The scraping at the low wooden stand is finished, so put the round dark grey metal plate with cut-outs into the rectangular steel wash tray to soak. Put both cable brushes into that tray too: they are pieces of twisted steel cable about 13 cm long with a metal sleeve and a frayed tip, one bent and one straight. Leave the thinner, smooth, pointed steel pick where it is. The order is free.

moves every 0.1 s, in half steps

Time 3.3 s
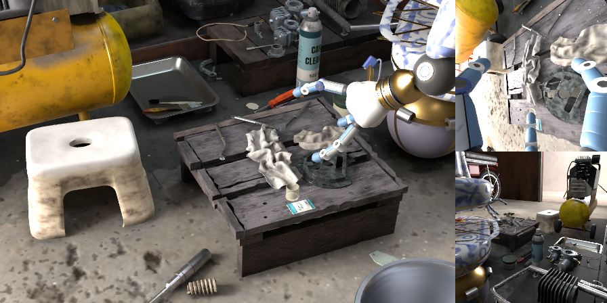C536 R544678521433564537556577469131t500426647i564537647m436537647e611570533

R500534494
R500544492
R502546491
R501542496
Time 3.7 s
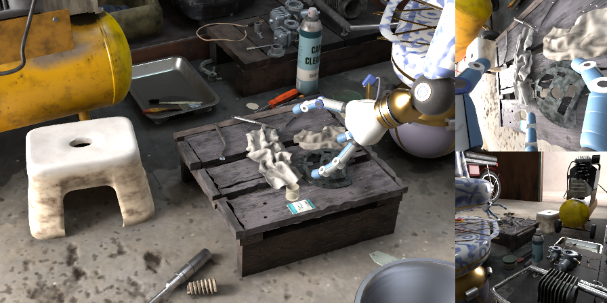C536 R544687519433564537556577469131t500426647i564537647m436537647e610579533

R499532498
R499526498
R502522499
R500512500
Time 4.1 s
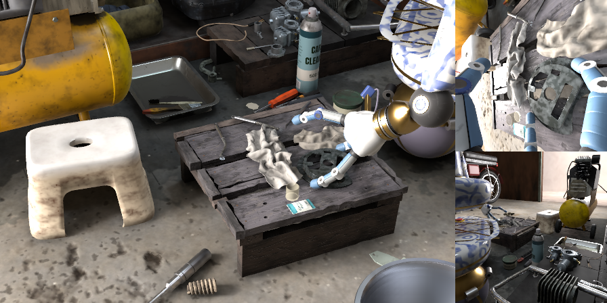C536 R544693519433564537556577469131t500426647i564536647m436535647e609585533

R500506500
Ri500502500m500503500
Rm500504500
Rt500504500i496501500m503502500
Rt500509500i492498500m508499500
Rt500512500i488496500m511497500
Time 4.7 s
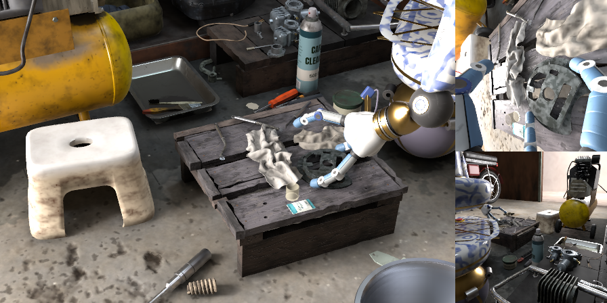C536 R544693519433565537557576469125t500431647i563534646m438533647e609585533

Rt500509500i500502500m510497500
Rt500498501i494499502m505501501
Rt500505502i480491503m518493502
Rt500518501i464482500m532484500
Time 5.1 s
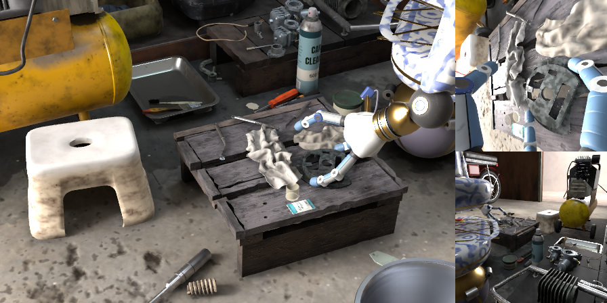C536 R544694519433564537557576469117t500436648i562532647m441530647e609586533

Rt500528498i454477495m544479495
Ri454480494m544481494
Rt500510499
R500498500t500502500i454488494m545489494
